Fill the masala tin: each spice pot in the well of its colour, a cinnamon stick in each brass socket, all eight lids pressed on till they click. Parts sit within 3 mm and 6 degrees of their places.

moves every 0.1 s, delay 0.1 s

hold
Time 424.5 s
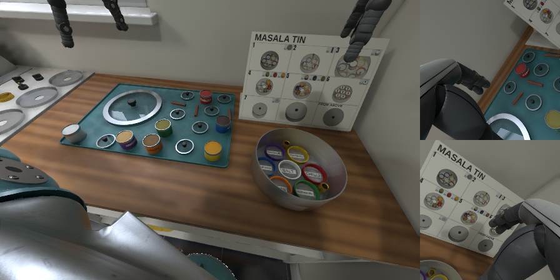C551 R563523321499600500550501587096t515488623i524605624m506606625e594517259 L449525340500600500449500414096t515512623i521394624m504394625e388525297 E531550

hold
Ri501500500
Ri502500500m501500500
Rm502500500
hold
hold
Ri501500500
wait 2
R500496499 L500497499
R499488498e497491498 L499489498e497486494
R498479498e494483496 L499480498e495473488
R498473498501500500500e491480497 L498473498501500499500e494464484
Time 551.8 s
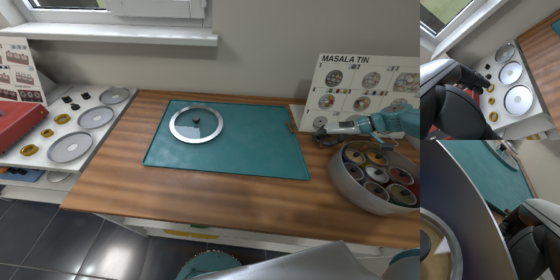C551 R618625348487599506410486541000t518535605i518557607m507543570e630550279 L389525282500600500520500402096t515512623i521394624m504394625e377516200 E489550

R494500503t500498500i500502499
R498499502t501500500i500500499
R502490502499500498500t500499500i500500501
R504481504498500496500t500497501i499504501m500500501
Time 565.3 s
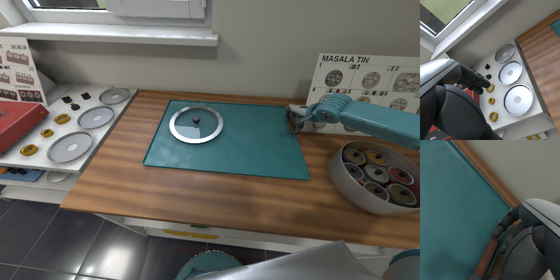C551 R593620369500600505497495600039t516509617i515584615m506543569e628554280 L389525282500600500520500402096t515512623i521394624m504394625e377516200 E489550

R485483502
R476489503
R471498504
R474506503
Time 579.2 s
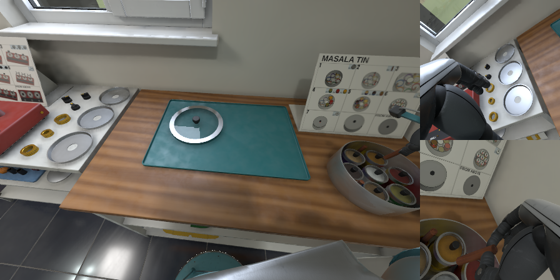C551 R646589311510599498586493550001t517535606i518557607m506545564e640538232 L389525282500600500520500402096t515512623i521394624m504394625e377516200 E489550

R530511456496488497500e483498446
R523513466497490497500e485497460
R515514477498493498500e489498477
R507509489499496499500e494500489
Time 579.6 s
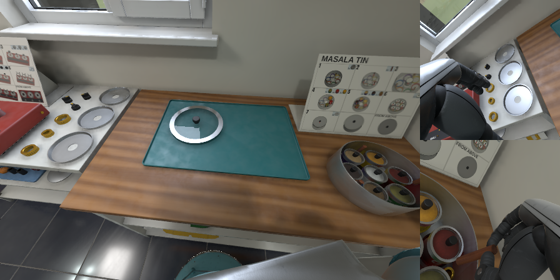C550 R657594295515599495577491563001t517535606i518557607m506545564e634537211 L389525282500600500520500402096t515512623i521394624m504394625e377516200 E489550

R502504496
R500501500
hold
hold
R500511501499500498500
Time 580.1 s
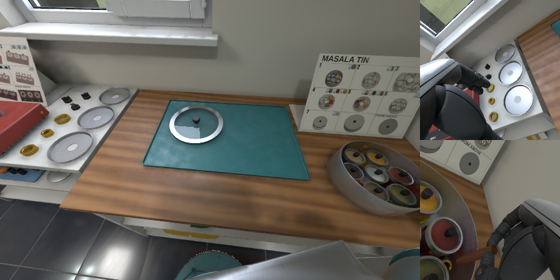C551 R658596293516599495575491565001t517535606i518557607m506545564e633537208 L389525282500600500520500402096t515512623i521394624m504394625e377516200 E489550

R500522501499500497500
R500524501
R501518501
R500515500
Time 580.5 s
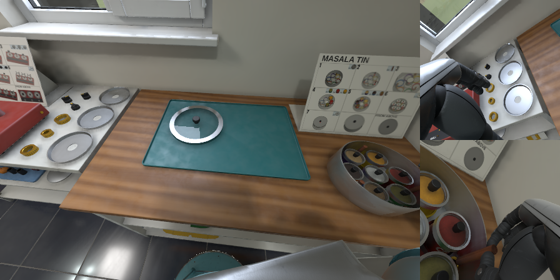C551 R658603294518598494575490565001t517535606i518557607m506545564e634538210 L389525282500600500520500402096t515512623i521394624m504394625e377516200 E489550

R500514500
R500515500
R500514500
R500511499
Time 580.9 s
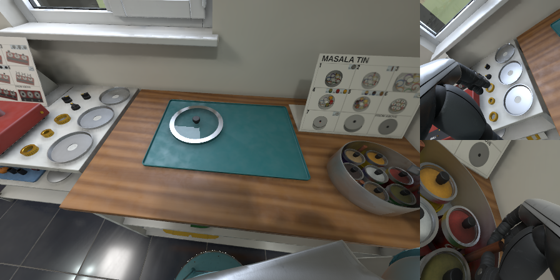C550 R658608294519598494575490565001t517535605i519557607m506545564e635539211 L389525282500600500520500402096t515512623i521394624m504394625e377516200 E489550

Rt501501500i500498500
R500500500t501501500i500498500
hold
Rt500502500i500498500
R500495500t500501500m500499501
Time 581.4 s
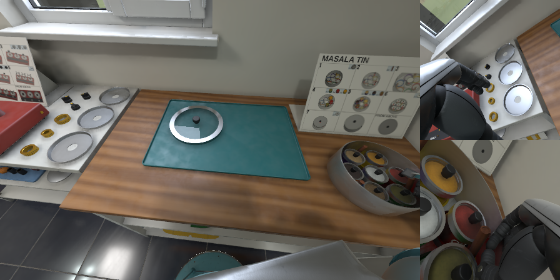C551 R658611294518598494575490565000t518538605i519554607m506545564e635540212 L389525282500600500520500402096t515512623i521394624m504394625e377516200 E489550

R500487500t500499500i500502500m500499505e498499496
R499480501499500499500t500494501i499507501m500497506e499496498
R498477502498500498500t500492501i499510501m500500507e500495500
R495478505495500497500t500495501i499506501m500500505
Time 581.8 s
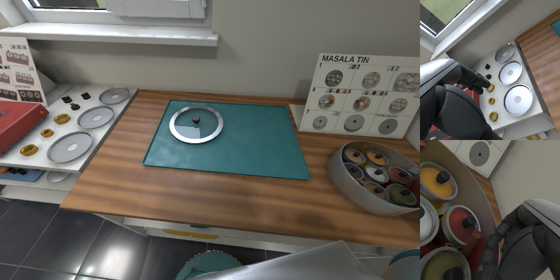C551 R658606294519598493575490565000t518537605i519556607m506543568e634539211 L389525282500600500520500402096t515512623i521394624m504394625e377516200 E489550

R491483509492499495500t500496501i499505500m500501504
R489488511491499493500
R490492509492499494500
R494495506494499496500
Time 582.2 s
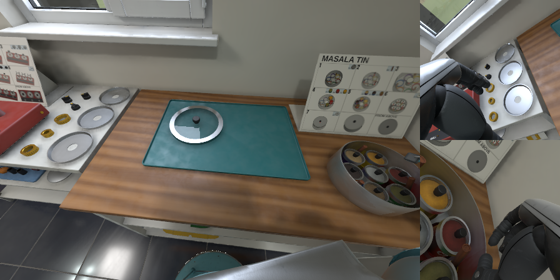C551 R655599297526595484574491567008t518531606i518563608m506543574e637537217 L389525282500600500520500402096t515512623i521394624m504394625e377516200 E489550

hold
hold
hold
R499504501497500496500
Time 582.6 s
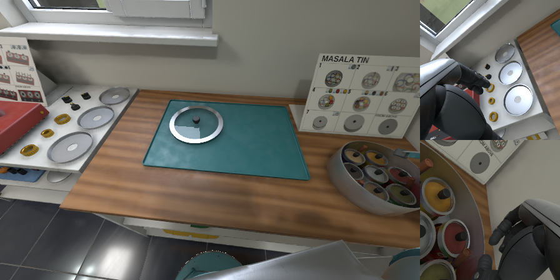C551 R654597298529593480573492568009t518530607i518564608m506543574e638536221 L389525282500600500520500402096t515512623i521394624m504394625e377516200 E489550

R497507503493500493500
R496511505489499491500
R496512505488499490500
R499514502491499492500
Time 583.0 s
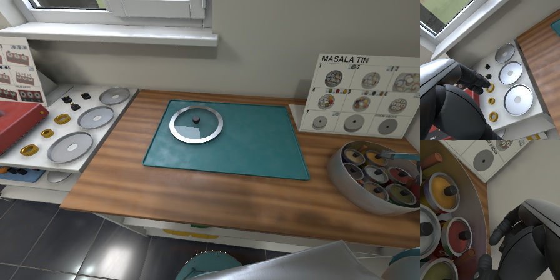C551 R653600299537589472572492569009t518530607i518564608m506543574e639536229 L389525282500600500520500402096t515512623i521394624m504394625e377516200 E489550

R502516498494500495500
R504514496
R503511496499500499500
R502506498
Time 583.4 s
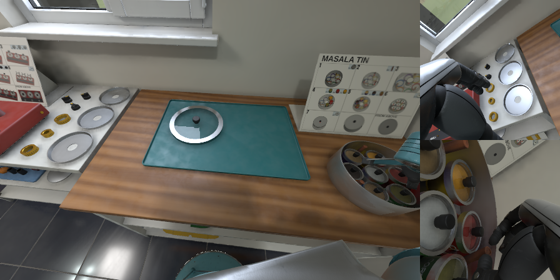C551 R654606298544582464571493570009t518530607i518564608m506543574e640536237 L389525282500600500520500402096t515512623i521394624m504394625e377516200 E489550

hold
hold
Rt500503500i500497500
Rt500505500i501495500
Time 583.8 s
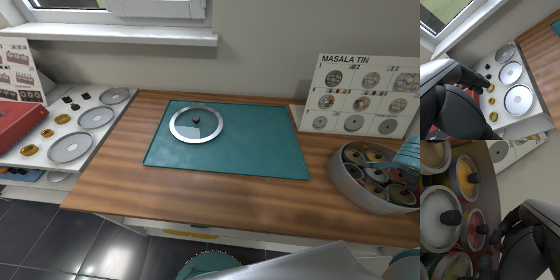C551 R654607298544582464571493570009t518530607i518564608m506543574e640536237 L389525282500600500520500402096t515512623i521394624m504394625e377516200 E489550

hold
Ri501495500
Ri500495500
Rt500498499i500499499
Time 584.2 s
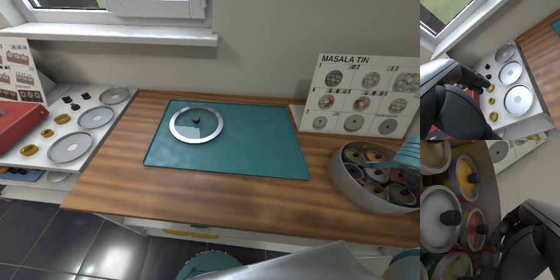C551 R654607298544582464571493570002t518534607i519559608m506543574e640536237 L389525282500600500520500402096t515512623i521394624m504394625e377516200 E489550

Rt500500498i500498498m500500498
Rt500501498m500500497
Rt500504498i500497499m500500497
Rm500500497
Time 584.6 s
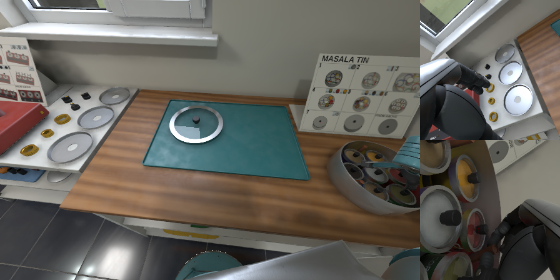C551 R654607298544582464571493570002t518534606i518558607m507544572e640536237 L389525282500600500520500402096t515512623i521394624m504394625e377516200 E489550

Rm500500497
Rm500500497
Rt501503499i501497499m500500497
Rm500500497
hold
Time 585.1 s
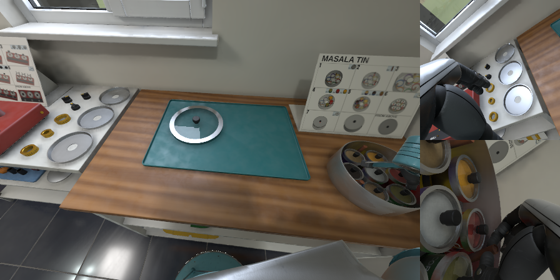C551 R654607298544582464571493570001t517534606i518558607m507544568e640536237 L389525282500600500520500402096t515512623i521394624m504394625e377516200 E489550

hold
R501499498503499503500i500497499m500501498
R503498497506498506500
R504498495509497509500e496498467
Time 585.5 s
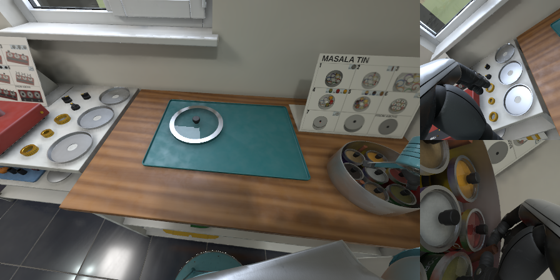C551 R655607297542584466571493570002t518534606i519557607m507544565e640536235 L389525282500600500520500402096t515512623i521394624m504394625e377516200 E489550

R504498494511497511500
R505498494511496512500
R506498494512496511500
R505499494512496511500
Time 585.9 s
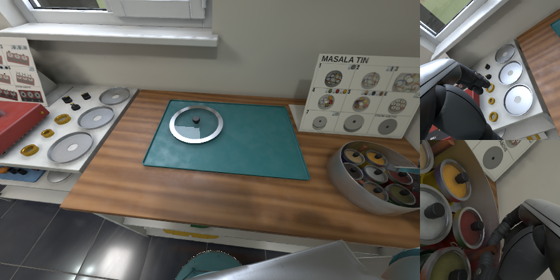C551 R656607296530593481568493573002t518534606i519557607m507545564e638535222 L389525282500600500520500402096t515512623i521394624m504394625e377516200 E489550

R505499494511497510500
R504499495509497509500
R503500496508498507500
R503500497506498505500
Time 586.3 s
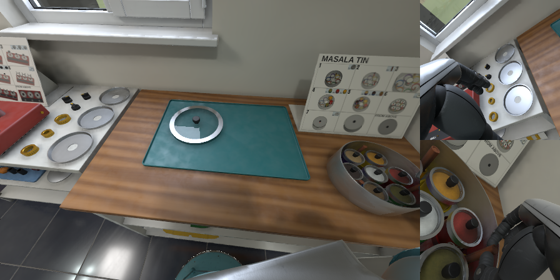C551 R657606294517598496566491575002t518534606i519557607m507545564e634534210 L389525282500600500520500402096t515512623i521394624m504394625e377516200 E489550

R502501498504499503500
R501504499502499502500
R500506499
R500508500
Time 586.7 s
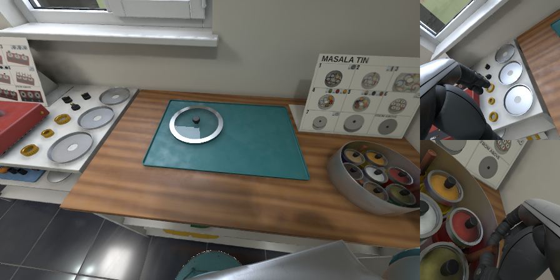C551 R658607294513599502565490575002t518534606i519557607m507545564e632534207 L389525282500600500520500402096t515512623i521394624m504394625e377516200 E489550

R500508500e500508500
R500508500
R500507500
R500505500
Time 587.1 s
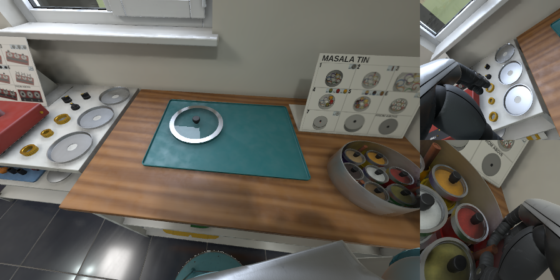C551 R658610293513599502565490575002t518534606i519557607m507545564e632536206 L389525282500600500520500402096t515512623i521394624m504394625e377516200 E489550

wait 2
Rt500502499i500498499
Rt500501500i500499500
Rt500499500i500501500
R500500500t500498500
R500490500t500497500i500502500
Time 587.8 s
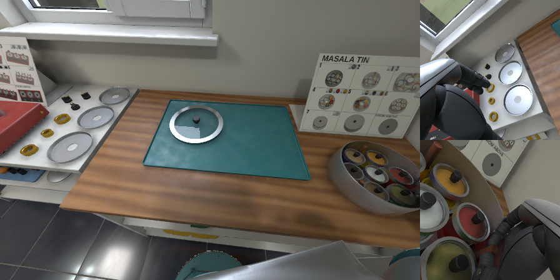C551 R658611294513599502565490575003t518533606i518558608m507545564e632537207 L389525282500600500520500402096t515512623i521394624m504394625e377516200 E489550

R500478500t500497500i500503500
R500473499
R500476500t500501500i499503500m500499504
R500486500t500501500m500499507
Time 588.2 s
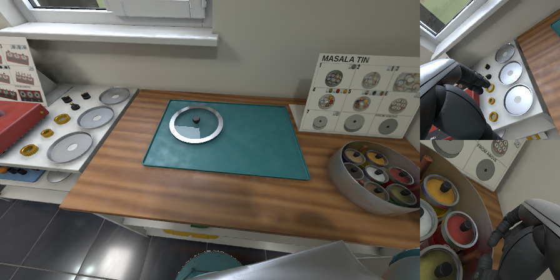C551 R658602293513599502565490575008t518530606i518561608m507545564e631533206 L389525282500600500520500402096t515512623i521394624m504394625e377516200 E489550

R500495500m500499507
R500499500m500500506
Rm500500502
Rm500500502
Rt500499501i500502502m499500502
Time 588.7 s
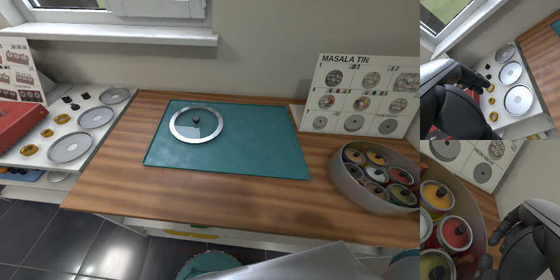C551 R658600293513599502565490575007t518531606i518562608m507543573e631531205 L389525282500600500520500402096t515512623i521394624m504394625e377516200 E489550

Rt500492509i499510511m499501510
Rt500479517i499524517m498513534
Rt498465516i502536514m498543549
Rt499467509i506531506m500557541
Rt499476501i506519500m500547519
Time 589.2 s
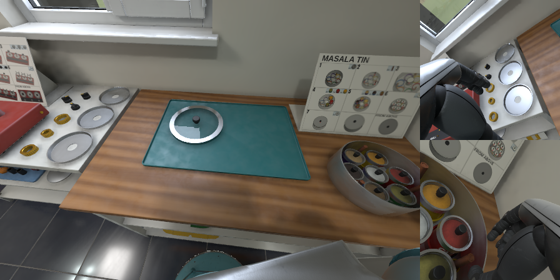C551 R658600293513599502565490575043t518513622i517586625m505553606e631531205 L389525282500600500520500402096t515512623i521394624m504394625e377516200 E489550

Rt499488499i505507499m502528503
Rm502512500
hold
Rm501503500
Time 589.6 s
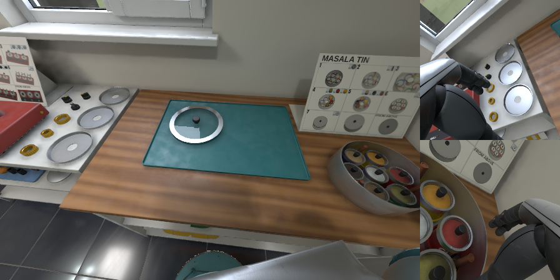C551 R658600293513599502565490575096t516488623i523605625m506604626e631531205 L389525282500600500520500402096t515512623i521394624m504394625e377516200 E489550

R496496504500499500500t499507501i500492501m500494499
R488490510500496500500t499513501i500487501m500489499
R477487519500493501500t500515501i500486501m500489500
R466489528500491501500t500513500i500489500m500488500e509502517
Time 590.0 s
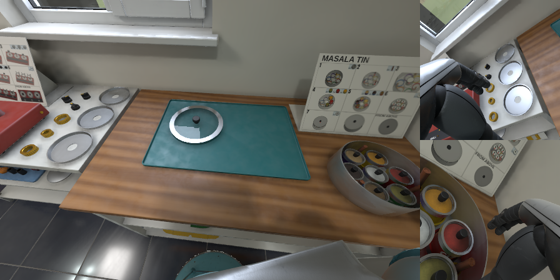C551 R655598295513599502563490577090t515494624i524598626m507600625e631530206 L389525282500600500520500402096t515512623i521394624m504394625e377516200 E489550

R459493534500489501500t500512500i500489500m500488500e513506525
R457496536500489501500t500514500i500489500m500488500e514507531
R456498536500489501500t500507500i500489500m500488500e514507535
R455500536500489502500t500504500i500496500m500495500
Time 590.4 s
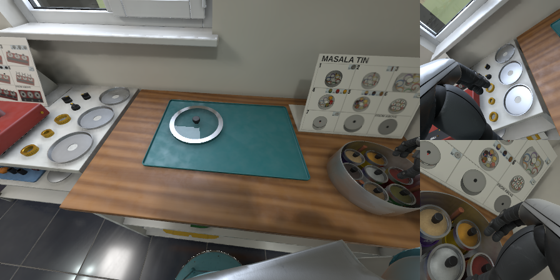C551 R640595308511599504552491585059t515510624i524583626m507586625e636532216 L389525282500600500520500402096t515512623i521394624m504394625e377516200 E489550

R455500536500490502500t500503500i500496500m500495500
R455501535500490501500m500497500
R454501534500490501500t500501500m500499500
R453501533500490501500t500505499i500496499m500497499
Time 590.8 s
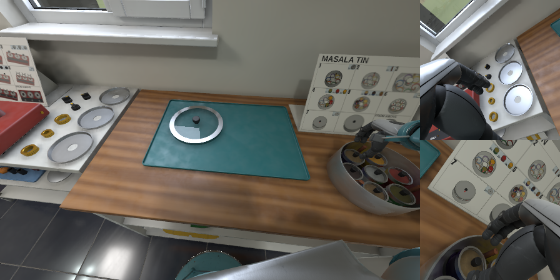C551 R621595323509599505539492592047t515516624i524577626m506578625e640535234 L389525282500600500520500402096t515512623i521394624m504394625e377516200 E489550

R452502531500490501500t500501500i500499500m500499500
R451502529501491501500
R450502528500491501500i500502500
R449502526500491501500
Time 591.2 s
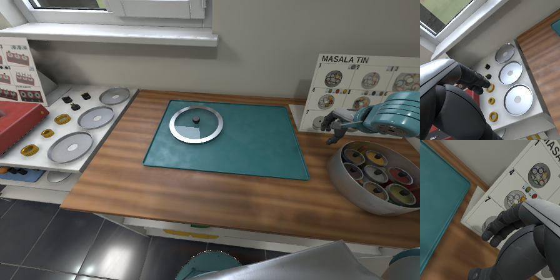C551 R601596336507600506526493596043t515518624i524575626m506577625e639538255 L389525282500600500520500402096t515512623i521394624m504394625e377516200 E489550

R449502525500491501500
R448502523500491501500
R448503522500492501500
R447503521500492501500e472505545
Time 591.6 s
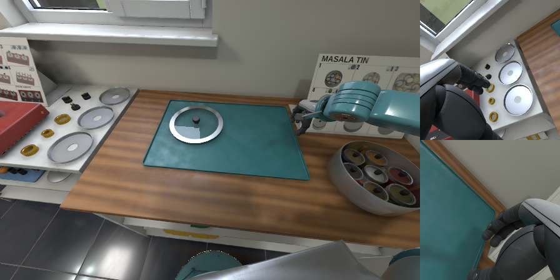C551 R580597347505600506513494599044t515517624i524576625m506577625e633543275 L389525282500600500520500402096t515512623i521394624m504394625e377516200 E489550

R446503520500492501500
R446502519500492501500
R446502518500492501500
R446502517500493501500
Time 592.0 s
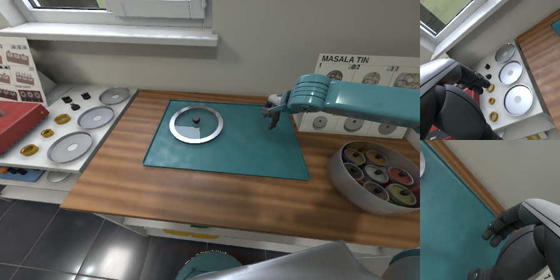C551 R557598355503600506502494600044t515517624i524576625m506577625e620545293 L389525282500600500520500402096t515512623i521394624m504394625e377516200 E489550

R445503516500493501500e460504531
R445503516500493501500e459502528
R445503516501493501500e457503525
R445504515500493501500e455504522
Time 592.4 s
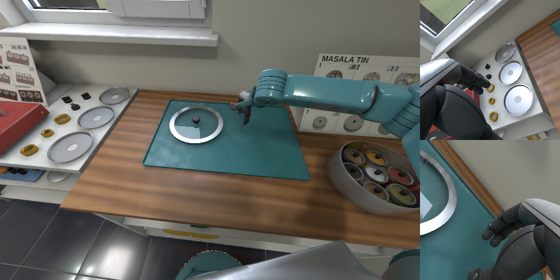C551 R534599362501600505492495600044t515517624i524576625m506577625e603547306 L389525282500600500520500402096t515512623i521394624m504394625e377516200 E489550

R445504515500494501500
R446504515500494501500
R446505515500494501500
R447506515501495500500
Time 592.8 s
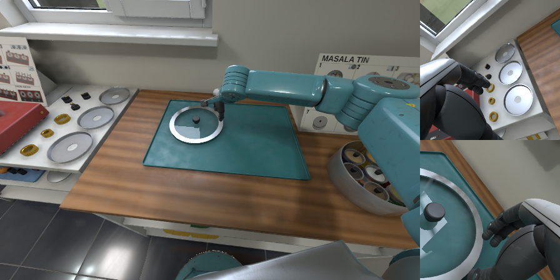C551 R511601368500600504483496598044t515517624i524576625m506577625e584549314 L389525282500600500520500402096t515512623i521394624m504394625e377516200 E489550

R454507513501496500500e454502505
R465508510501496501500
R479506507
R491504503
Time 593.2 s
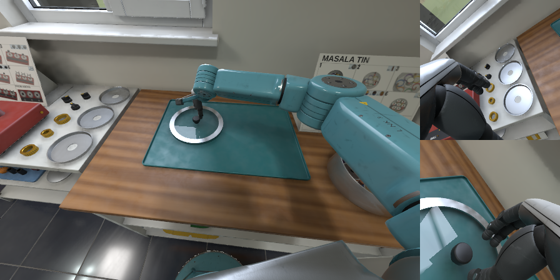C551 R492603373500600505476496597044t515517624i524576625m506577625e565550316 L389525282500600500520500402096t515512623i521394624m504394625e377516200 E489550

R498501501500500500500
hold
hold
hold
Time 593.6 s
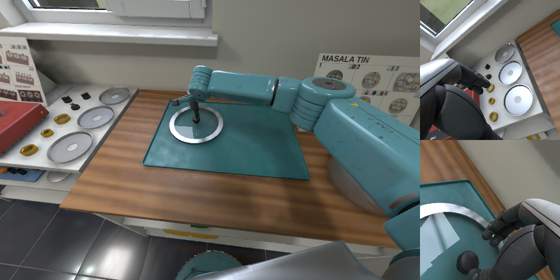C551 R490604374499600505476495597044t515517624i524576625m506577625e562551316 L389525282500600500520500402096t515512623i521394624m504394625e377516200 E489550

hold
R500508500
R500517500
R500521500
R500520500
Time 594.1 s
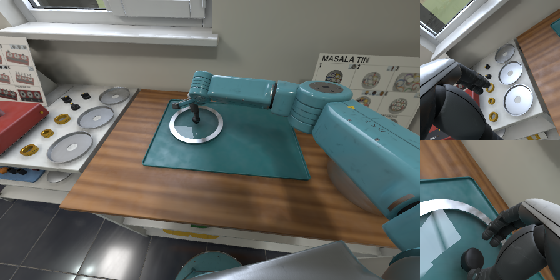C551 R490609374499600505476495597044t515517624i524576625m506577625e562552316 L389525282500600500520500402096t515512623i521394624m504394625e377516200 E489550

R500516500
R500512500t500503500i500498500m500497500
R500507500t500505500i500495500m500495500
R500504500t500505500m500495500
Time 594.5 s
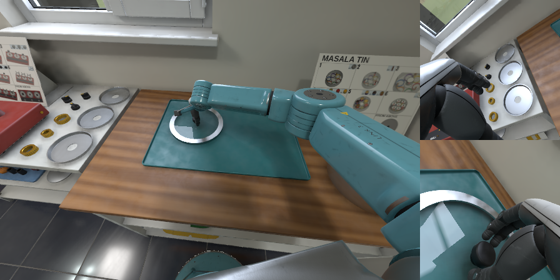C551 R490615374499600504476496597042t515518624i524576625m506575625e561556315 L389525282500600500520500402096t515512623i521394624m504394625e377516200 E489550

Rt500505500i500496500m500495500
Rt500504500i500496500m500495500
R500501500t500504500i500496500m500495500
Rt500504500i500496500m500495500
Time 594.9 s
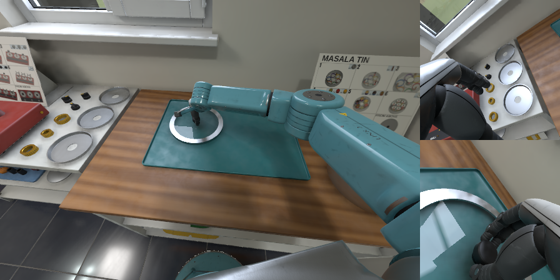C551 R490615374499600505476495597031t515524624i524570625m506569625e561557315 L389525282500600500520500402096t515512623i521394624m504394625e377516200 E489550

Rt500500499i500498500m500501500
Rt500505499m500498499
Rt501510498i500497499m500495498
Rt501514497i499495498m500493497
Rt501510498i499495499m500494498
Rt501510498m500493498
hold
R500496500
R500491500
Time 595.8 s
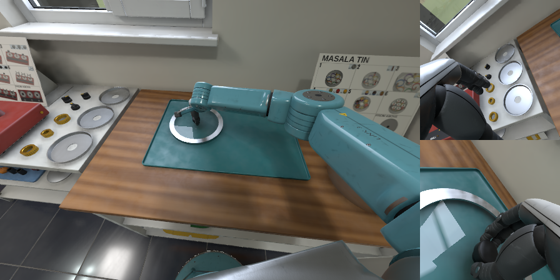C551 R490615374499600505476495597028t515526624i524568625m507568625e561557315 L389525282500600500520500402096t515512623i521394624m504394625e377516200 E489550

R500483501
R500477500t500512497i500494499e504486502
R500474500t500513497m499493498e505484502
R500476500e503487502
